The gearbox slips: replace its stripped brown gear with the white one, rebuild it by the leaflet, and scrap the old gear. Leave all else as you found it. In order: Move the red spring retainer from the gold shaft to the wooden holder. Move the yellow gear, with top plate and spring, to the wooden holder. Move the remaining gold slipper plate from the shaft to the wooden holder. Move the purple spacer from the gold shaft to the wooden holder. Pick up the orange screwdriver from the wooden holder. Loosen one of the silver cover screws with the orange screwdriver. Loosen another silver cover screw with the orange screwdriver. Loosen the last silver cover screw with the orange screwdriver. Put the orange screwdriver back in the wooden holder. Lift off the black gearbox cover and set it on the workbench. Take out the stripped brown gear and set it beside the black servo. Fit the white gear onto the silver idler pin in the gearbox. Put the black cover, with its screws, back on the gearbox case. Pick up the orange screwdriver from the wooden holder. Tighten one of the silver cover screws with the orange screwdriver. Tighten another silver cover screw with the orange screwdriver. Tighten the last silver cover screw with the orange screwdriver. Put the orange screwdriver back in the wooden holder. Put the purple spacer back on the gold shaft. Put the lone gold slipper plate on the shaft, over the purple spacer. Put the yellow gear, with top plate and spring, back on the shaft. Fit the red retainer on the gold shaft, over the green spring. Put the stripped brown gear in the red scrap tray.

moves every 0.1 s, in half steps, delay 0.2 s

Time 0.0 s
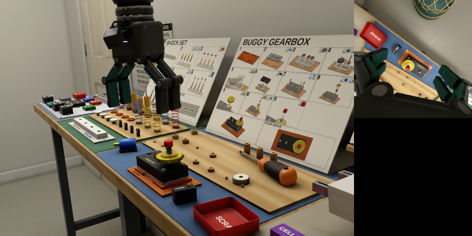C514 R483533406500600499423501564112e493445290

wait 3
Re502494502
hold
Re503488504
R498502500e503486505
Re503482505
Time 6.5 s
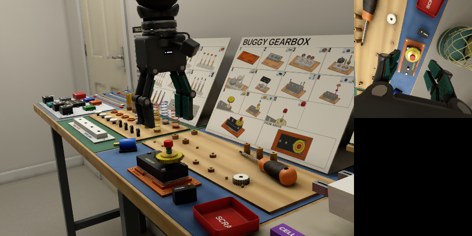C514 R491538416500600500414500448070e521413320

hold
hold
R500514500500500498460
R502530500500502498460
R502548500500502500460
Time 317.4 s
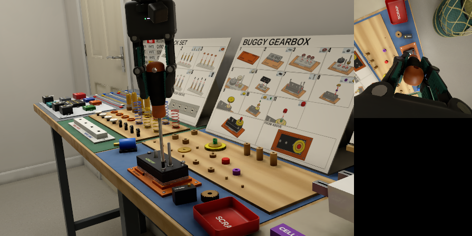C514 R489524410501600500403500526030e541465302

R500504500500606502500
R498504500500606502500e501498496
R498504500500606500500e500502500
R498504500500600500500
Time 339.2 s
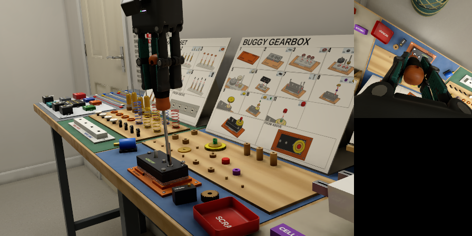C514 R492520410500600500418500557030e542468301

R509494502500400500500e500504500
R507498503500398500500e502514498
R507500505500398498500e502508498
R507500505500398498500
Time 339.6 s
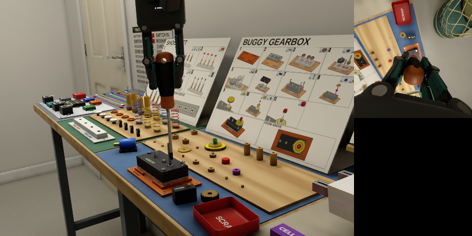C514 R494520410500600500401500486030e542469300

R507498505500398500500
R507496505500398500500
R505498505500398500500e500514502
R506500507500400500500e499522506
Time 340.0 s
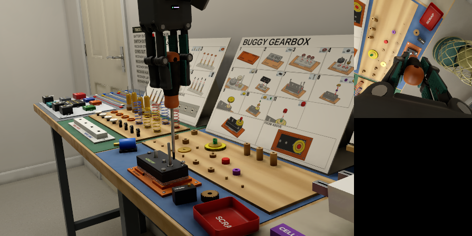C514 R495520411500600500431500427030e542467301

R506502507500400500500e500510502
R504498507502400498500e499500504
R501496506502398498500e499498504
R501500506500398500500e499508506
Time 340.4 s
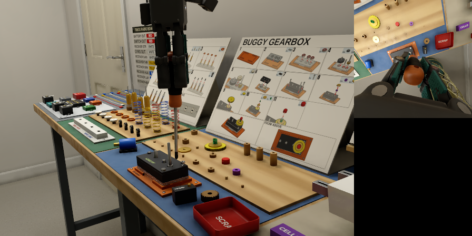C514 R497520413500600499500499400030e541469301

R504498507500398500500
R503502505500398500500e499498504
R501502506500400500500e499504504
R501500504500420500500
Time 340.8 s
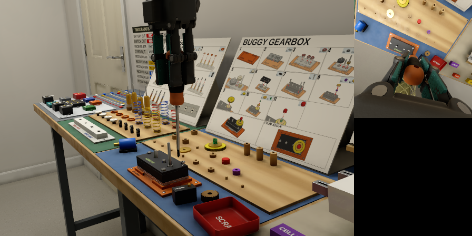C514 R498520414500600500576500435030e541469302

R501498504500442500500e500502502
R500498502500470500500
R500500502
hold
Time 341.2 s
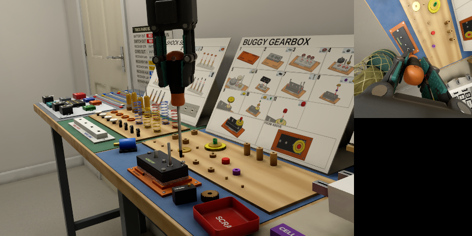C514 R498520415500600500598500482030e541470303

hold
hold
R500498500500498498500
hold
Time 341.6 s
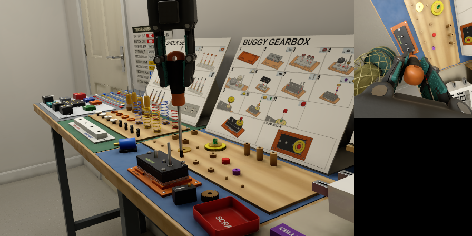C514 R498520415500600500599500484030e541470303

R498500502500500500500
hold
hold
R501504506
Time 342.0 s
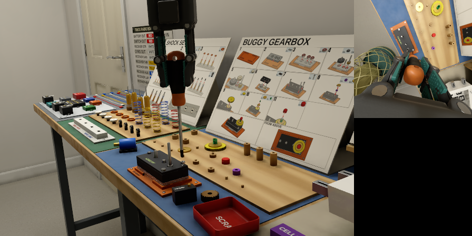C514 R498520415500600500599500484030e541470303

R500512512
R500518510
R499518504500504500500
R500510498502524500500e504508497
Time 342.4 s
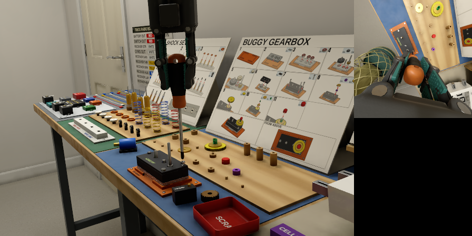C514 R498523417500600500599500484030e541471305

R500506498500550500500e501510496
R502506500500576502500
R504506499498596502500
R502506498500604502500
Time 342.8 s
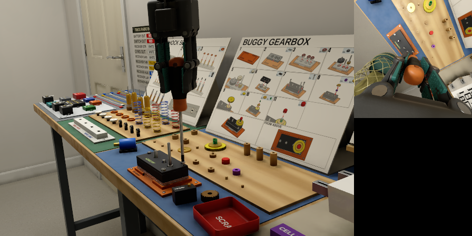C514 R499523417501600500588500452030e541471304

R499506496500604500500
R499506496500606502500
R499506496500606502500
R499506496500596502500
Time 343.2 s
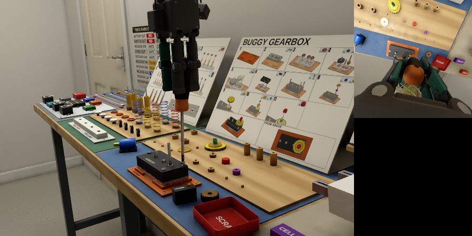C514 R500523416501600500538500408030e541467304

R500504498500556502500
R498504500500520502500
R498504500
hold
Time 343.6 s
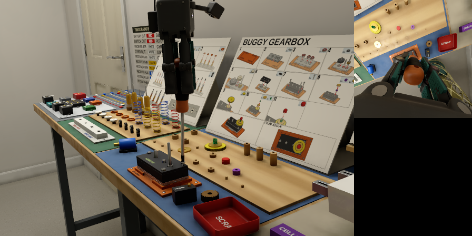C514 R500524416500600500485500401030e541464303

R500504500500500500507
R498502500e502564502
R498500500
R498502500
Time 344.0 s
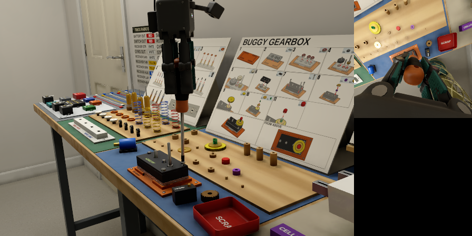C514 R500523416501600500484500401030e541464303

R494500501
R490500500
R490500500
hold
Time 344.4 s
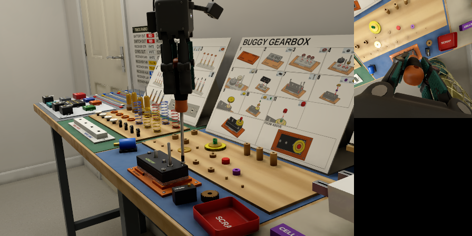C514 R498524416501600500484500401031e541471304

R498500500500500502500
hold
hold
R500500500500500500490
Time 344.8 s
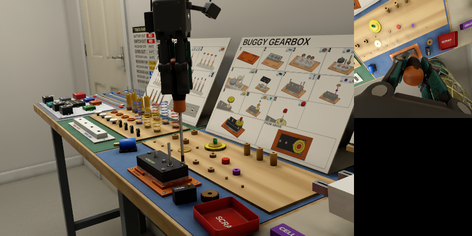C514 R498524416500600500484500401031e541471304

hold
hold
hold
hold
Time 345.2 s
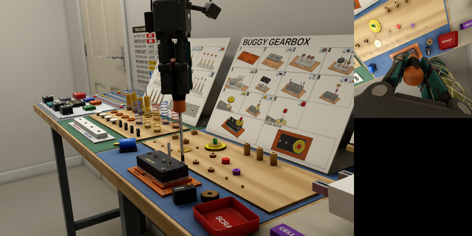C514 R498524416500600500484500401030e541471304

hold
hold
R498502500
R498504500
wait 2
R500504502500544500500e500504502
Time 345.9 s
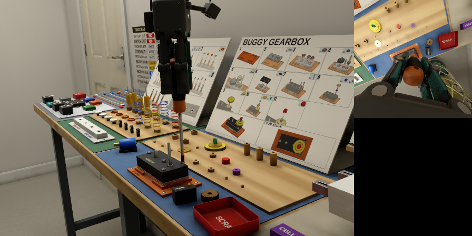C514 R498524416500600500484500401030e541471304

R500504502500586500500e503506504
R500504502500604500500e500506500
R502504502500604500500
R502504502500604502500e500500498
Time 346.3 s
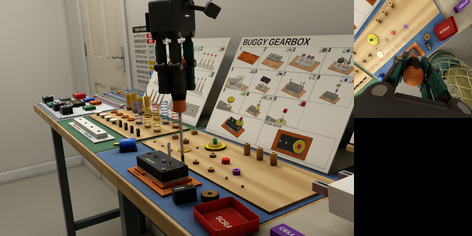C514 R498524416500600500447500415030e541472304

R502504500500606500500e500504500
R500504500500606500500e500504500
R500504500500606500500e501504496
R502504500500604500500e501504496
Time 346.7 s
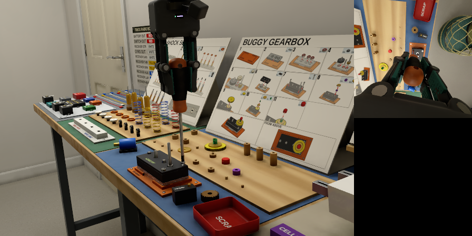C514 R499524416500600500401500487030e541472304

R502504498500606502500
R502504498500606502500e499500496
R500504498500606500500e500504500
R498504498498606500500e500506500
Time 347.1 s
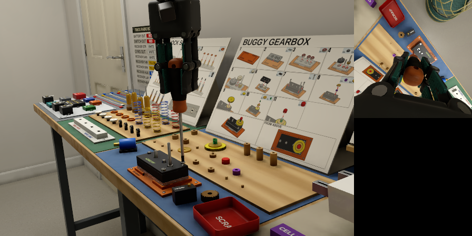C514 R499524416500600501415500552030e541471303

R498504498500606500500e500502500
R500504498500606502500e500500500
R500504498500600502500
R500504498500566502500
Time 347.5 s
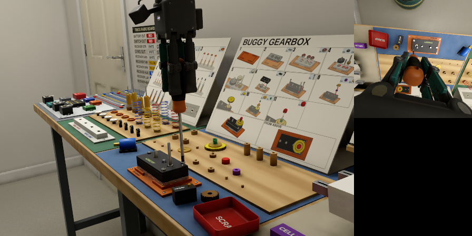C514 R499524415501600500476500597030e541472303

R498504500500528500500
R498496500e501508504
R498486500500496500500e500506502
R500486500500460500500e500500502
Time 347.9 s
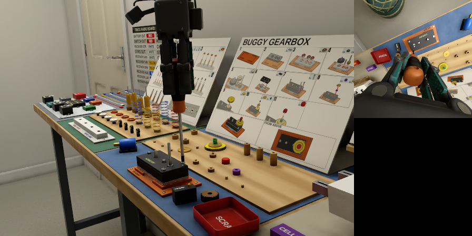C514 R499524415500600500516500599030e541470303

R500492500500422500500e499498504
R498498502500402500500e499500504
R499500504500398498500e499498506
R501500504500396498500e499500504
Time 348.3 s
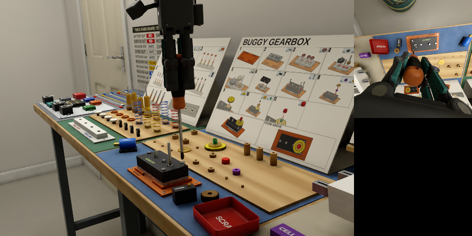C514 R499522415500600500477500597030e541471303

R498498502500396500500e499502504
R498498500500396500500
R498500502500396500500e500498502
R496500503500396500500e500504502
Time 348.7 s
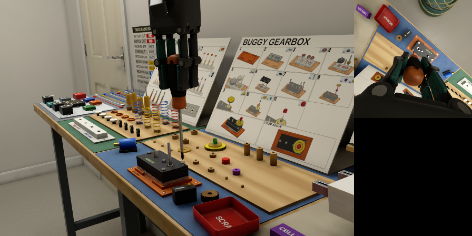C514 R499522416500600500410500544030e541471303

R496500501500396498500e500504502
R498498500502396498500e500500500
R496498501500396500500e500502500
R496500501500396500500
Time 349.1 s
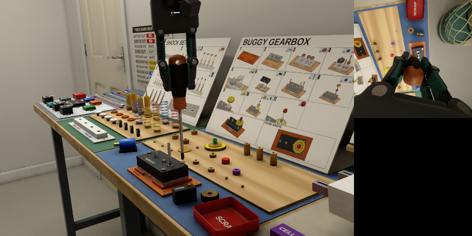C514 R499522416500600500402500478030e541471304

R498500500500396500500e500498502
R498498498500396500500e500502500
R498500498500396500500e498506498
R498498498502396498500e500500500
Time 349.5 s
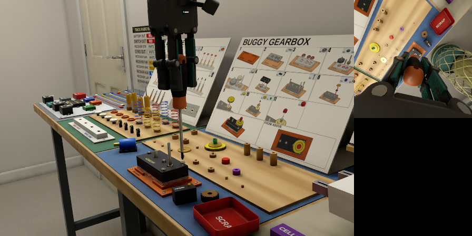C514 R498522416500600500446500416030e541471304

R498500498502394498500e500502498
R498498498500396500500
R498498498500398500500e502498498
R500500498500398500500e500502500
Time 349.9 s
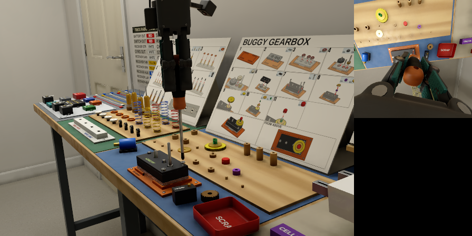C514 R498522416500600500531500405030e541471304

R500502498500396500500e500506498
R500498498500396500500e501502496
R500498498500410498500
R500498500500432498500e502498500
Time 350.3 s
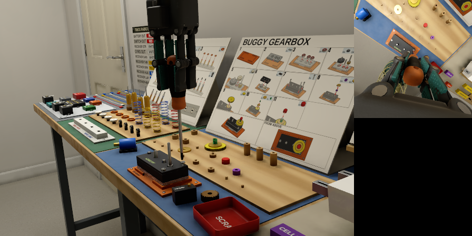C514 R498522415500600500588500453030e541472303

R498506500500462500500
R500516500
R500512500500498500500
hold
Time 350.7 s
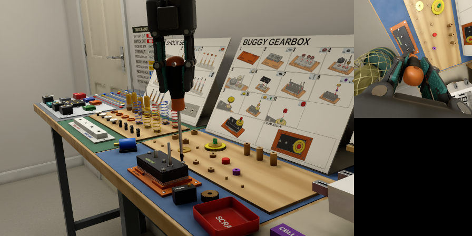C514 R498523415500600500599500484030e541472303

hold
hold
R500504500500544502500
R500504502500586502500
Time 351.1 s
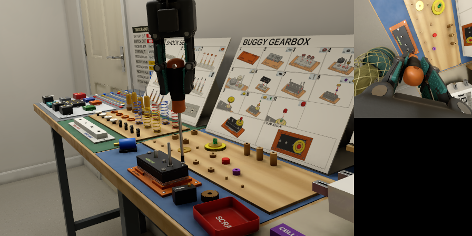C514 R498524415501600500599499484030e541472303

R498504502500602500500
R498504502500606500500
R498504502500606500500
R500504502500606500500
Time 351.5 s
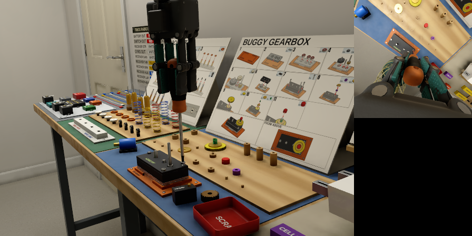C514 R498524416500600500566500424030e541468303

R500504502500606500500
R500504502500606500500
R500504502500606500500
R500504502500606500500
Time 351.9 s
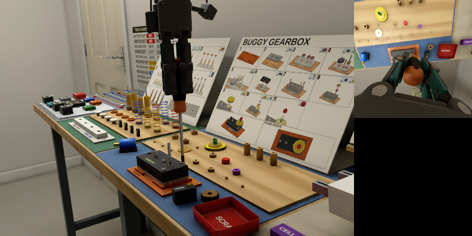C514 R498524416500600500503500400030e541464303

R500504502500606500500
R500504500500606500500
R500504500500606500500
R500504500500604500500e507604503
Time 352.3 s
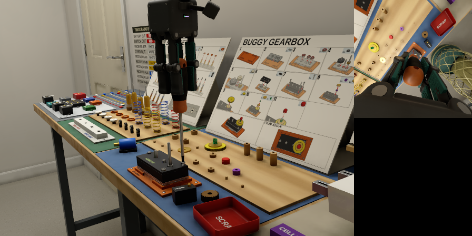C514 R498524416500600500425500434030e540458303

R500504500498606502500
R506506499500620502500
R506504499500622502500
R500504498500610500500
